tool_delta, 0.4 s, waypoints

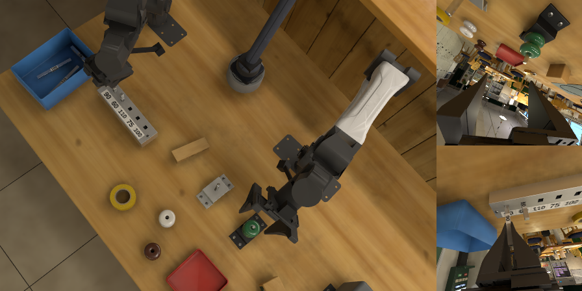R -134 1072 510, -37 88 -30, 65 1 -76, 7. L 210 1031 170, -59 61 -53, 79 27 -55, 75. Camera 1150, 11 94 31, 99 -12 0

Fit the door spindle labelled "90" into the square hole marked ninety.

R505500507499499500493
